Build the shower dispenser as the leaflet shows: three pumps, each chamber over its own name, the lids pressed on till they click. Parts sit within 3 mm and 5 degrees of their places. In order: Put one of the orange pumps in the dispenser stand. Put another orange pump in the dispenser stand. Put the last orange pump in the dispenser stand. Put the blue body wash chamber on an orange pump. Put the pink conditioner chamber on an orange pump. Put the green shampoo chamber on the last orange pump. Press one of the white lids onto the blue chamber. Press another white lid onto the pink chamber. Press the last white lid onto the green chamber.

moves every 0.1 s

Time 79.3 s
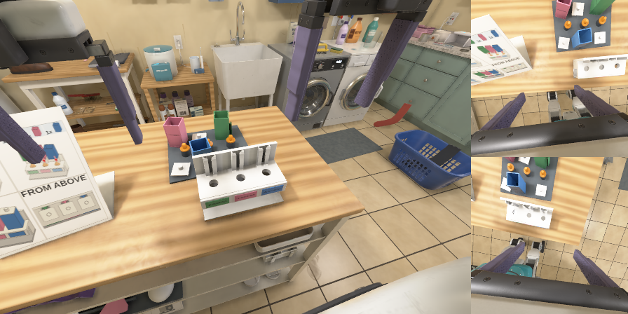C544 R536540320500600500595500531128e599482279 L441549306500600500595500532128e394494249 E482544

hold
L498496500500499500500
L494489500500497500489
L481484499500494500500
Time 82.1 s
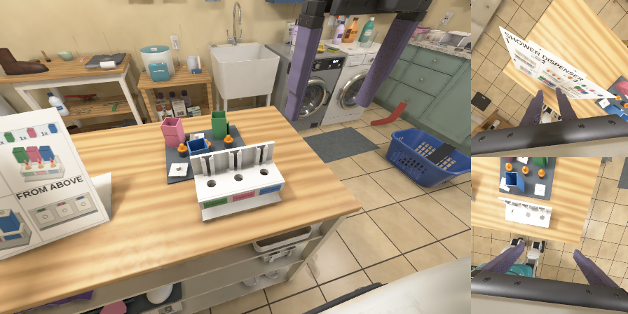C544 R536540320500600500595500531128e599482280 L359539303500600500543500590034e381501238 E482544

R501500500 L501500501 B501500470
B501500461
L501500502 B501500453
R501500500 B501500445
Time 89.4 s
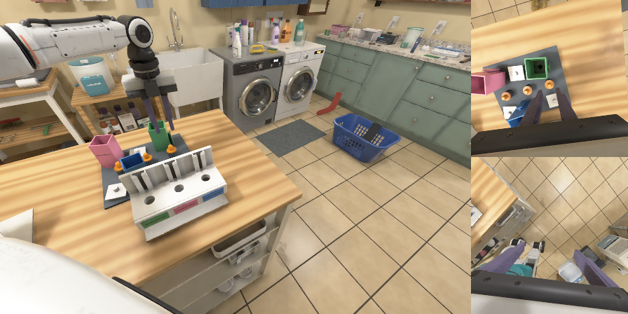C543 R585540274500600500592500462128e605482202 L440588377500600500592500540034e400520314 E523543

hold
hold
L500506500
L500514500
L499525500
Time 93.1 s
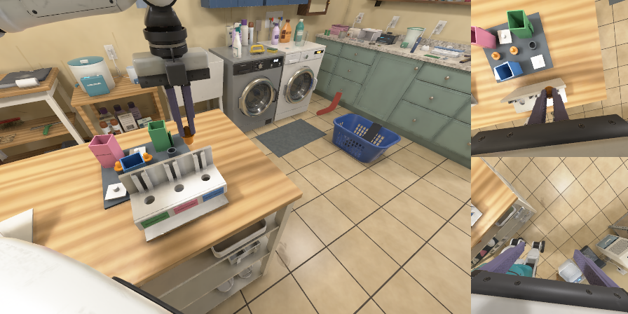C543 R585540274500600500592500462128e605482202 L468567344499600501592500540015e403508311 E523543

L525510471e510493503
L516518481
L508530491
L503538498
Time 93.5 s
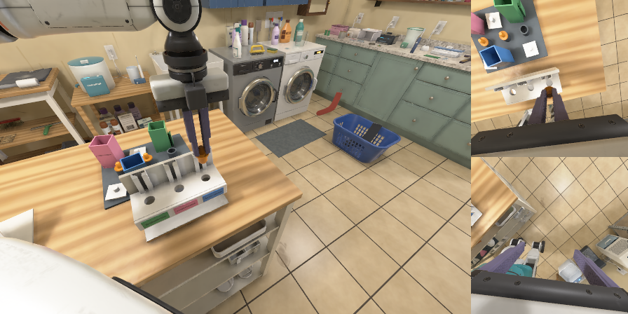C543 R585540274500600500592500461128e605482202 L478573333500600500592500540015e406508313 E523543

L500534500
L499524500
L500512500
L500504500
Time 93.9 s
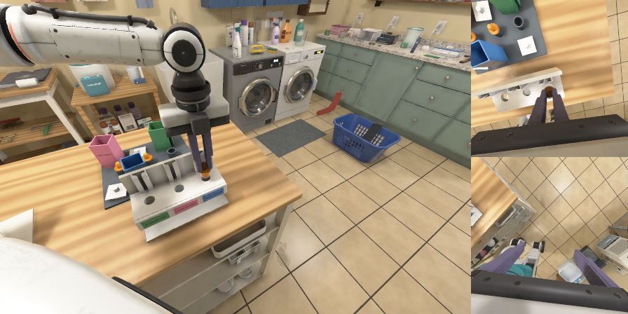C543 R585540274500600500592500462128e605482202 L478586333500600500592500540015e405512314 E523543

hold
hold
L500500500
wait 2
L499503501
L498506502
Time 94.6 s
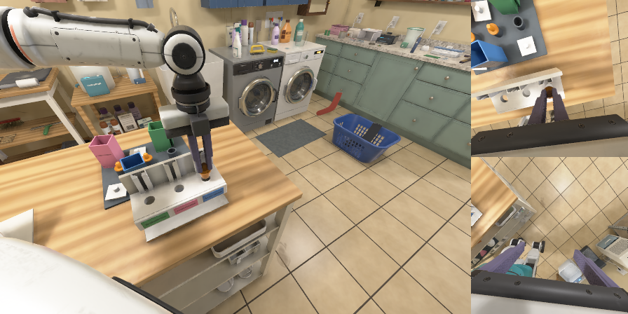C543 R585540274500600500592500462128e605482202 L478587333500600500592500540015e405513314 E523543

L499508502
L500509500e500500500
L500510500
L500511500
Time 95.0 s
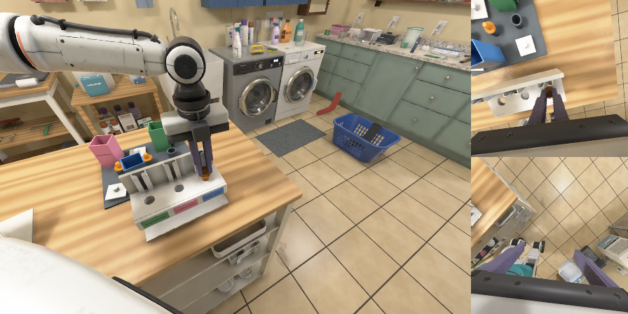C543 R585540274500600500592500462128e605482202 L477591334500600500592500540015e405513315 E523543

L500512500
L500510500
L500505500
L500502500
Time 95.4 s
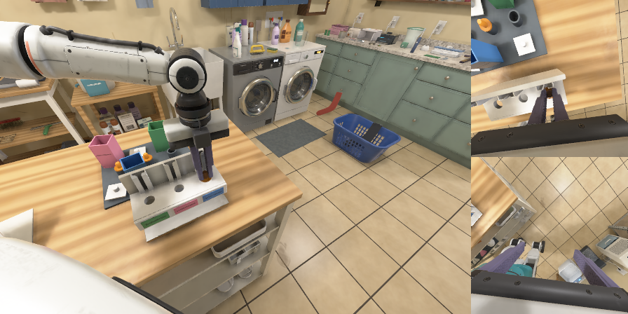C543 R585540274500600500592500462128e605482202 L477595334500600500592500540015e406515315 E523543

hold
hold
L500500500500500500515
hold
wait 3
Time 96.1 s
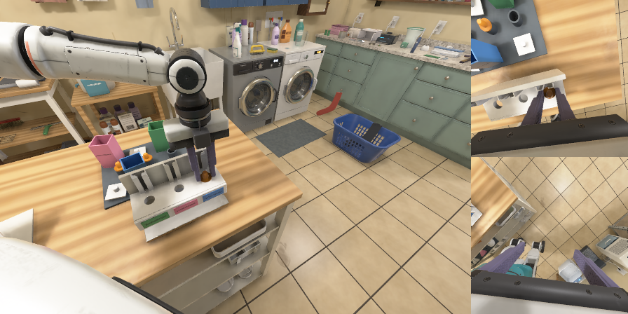C543 R585540274500600500592500462128e605482202 L477595333500600500592500540029e406515315 E523543

hold
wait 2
L500492500
L500483500
L500473500500499500500
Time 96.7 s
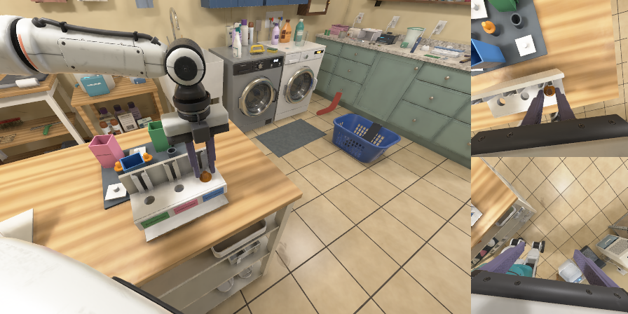C543 R585540274500600500592500462128e605482202 L477590333500600500592500540030e405514315 E523543

L500466500
L497469502500499500500e498489494
L491477505500499500500e495491493
L478486512500499500500
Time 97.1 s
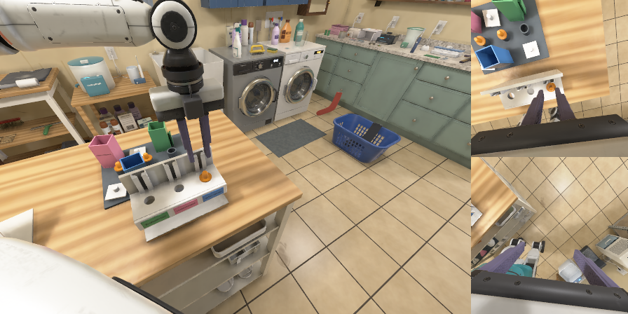C543 R585540274500600500592500462128e605482202 L474578335501600500591499541030e403510312 E523543

L466492519500498500503
L459497524
L457499526500498501500
L457500526500498501500e482510489
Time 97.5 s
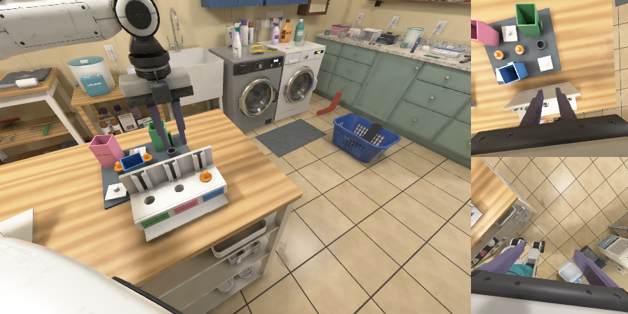C543 R585540274500600500592500462128e605482202 L456576346501600500590499544033e393515307 E523543

L457500525500498501500e484508489
L457501525500498501500e486510491
L456503525500498501500e488509492
L457505525501498501500
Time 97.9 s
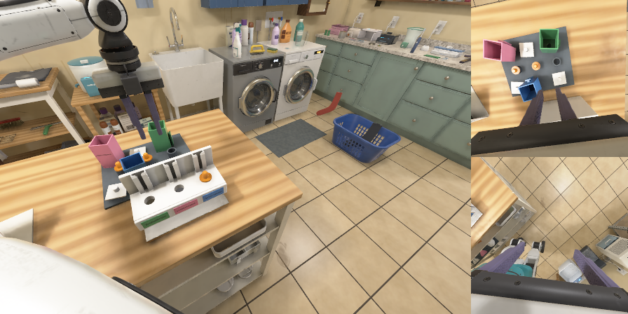C543 R585540274500600500592500462128e605482202 L437577357501600499588500547033e387519303 E523543

L458507525501498501500
L463513522
L470519518500499501500
L482521511
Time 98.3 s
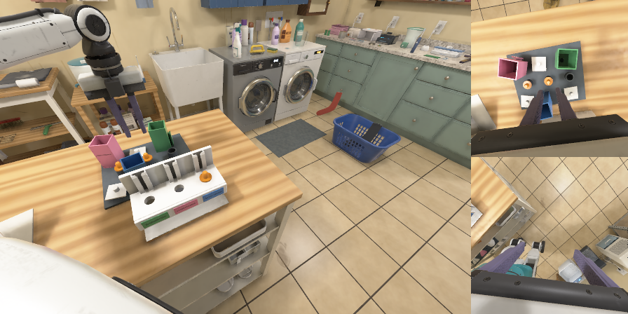C543 R585540274500600500592500462128e605482202 L422584366500600499588500548033e384523301 E523543

L494518504501499501500
L500511501
L500504500
L500501500
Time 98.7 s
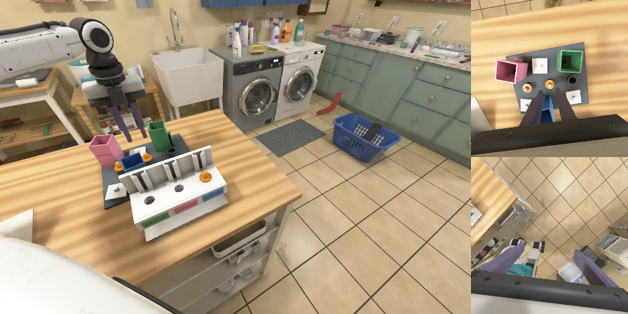C543 R585540274500600500592500462128e605482202 L421588366500600500587500549033e384525301 E523543

hold
hold
L501506500
L501514500
L500525500500500499500
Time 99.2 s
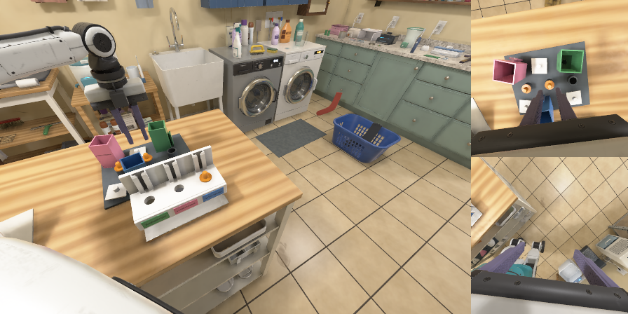C543 R585540274500600500592500462128e605482202 L422591366499600500587500549033e384526302 E523543

L500533500e499505500
L500533500
L501528500500500500500
L500521500
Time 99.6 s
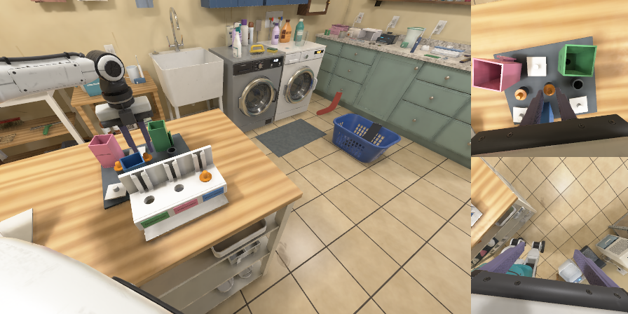C543 R585540274500600500592500462128e605482202 L422604366500600500587500549033e384528302 E523543

L500513500e498508499
L500506500
hold
hold
L500500500500500500474
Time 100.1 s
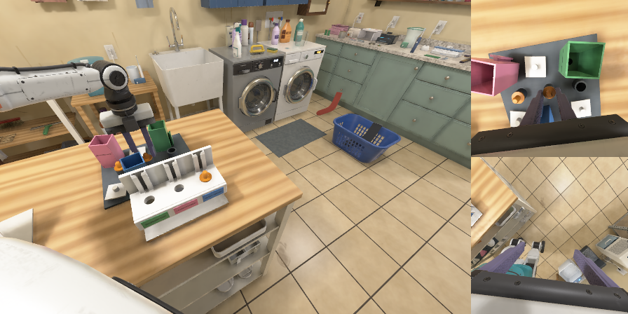C543 R585540274500600500592500462128e605482202 L422608366500600500587500549033e384530302 E523543

hold
hold
hold
hold
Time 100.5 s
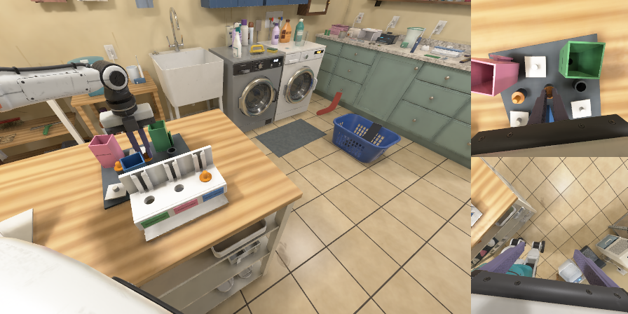C543 R585540274500600500592500462128e605482202 L422608366500600500587500549014e384530302 E523543

hold
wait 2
L500492500
L500482500
L500474500
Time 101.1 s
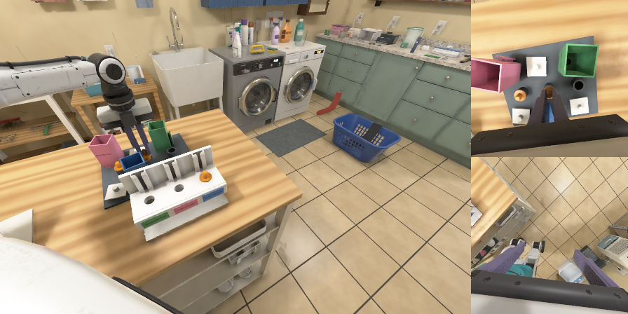C543 R585540274500600500592500462128e605482202 L422603366500600500587500549014e383530302 E523543

L501468499
L504460496
L508455492
L514456485
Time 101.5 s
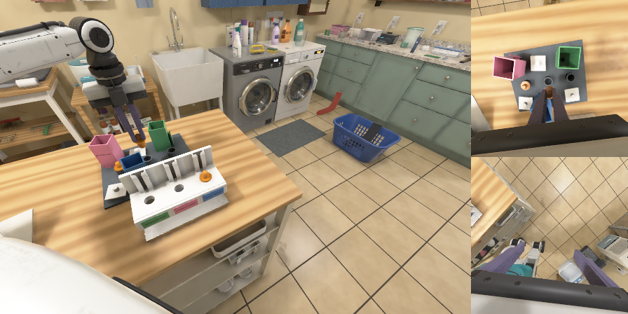C543 R585540274500600500592500462128e605482202 L423587364500600500587499549014e383527301 E523543

L520460479e501488498
L525466473e501486497
L529473469
L532481466
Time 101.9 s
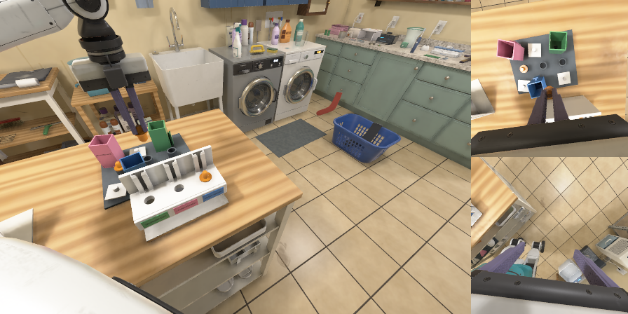C543 R585540274500600500592500462128e605482202 L436571351500600501587500549014e383522300 E523543

L534486465
L535491464
L536495463
L536499463e508488504
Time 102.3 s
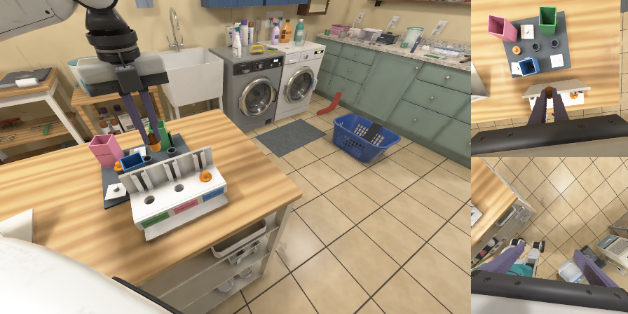C543 R585540274500600500592500462128e605482202 L451567335499600501587500549014e386518301 E523543

L534503464
L526510472
L518519482
L510531492
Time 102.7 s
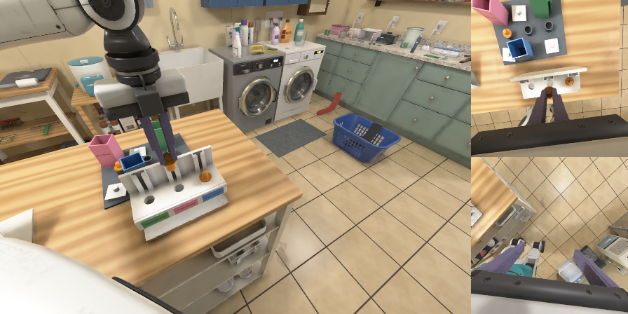C543 R585540274500600500592500462128e605482202 L461573325499600500587500549014e390515304 E523543

L503538498
L500534500
L500524500
L500512500
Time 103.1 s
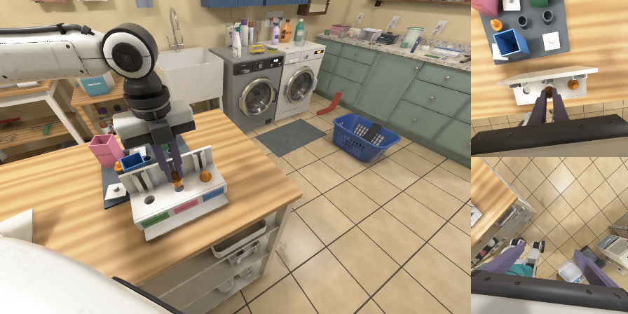C543 R585540274500600500592500462128e605482202 L461585324500600500587500549014e389520305 E523543

L500504500
hold
hold
L500503500
L500506500
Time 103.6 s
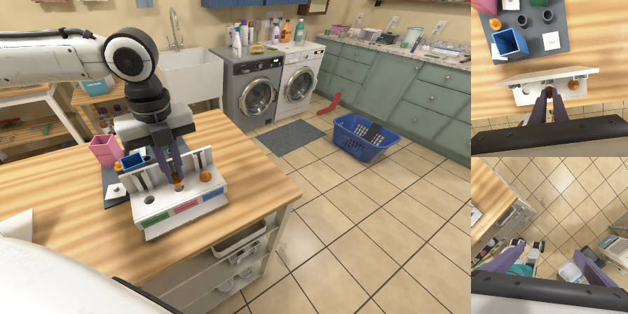C543 R585540274500600500592500462128e605482202 L461587324500600500587500549014e389521305 E523543

L500508500e498499499
L499509500
L500510500
L500512500
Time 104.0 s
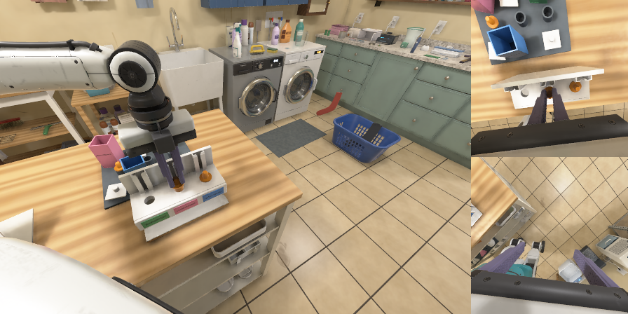C543 R585540274500600500592500462128e605482202 L461590324500600500587500549014e389521305 E523543

L500512500501500500500
L500509500
L500505500
hold
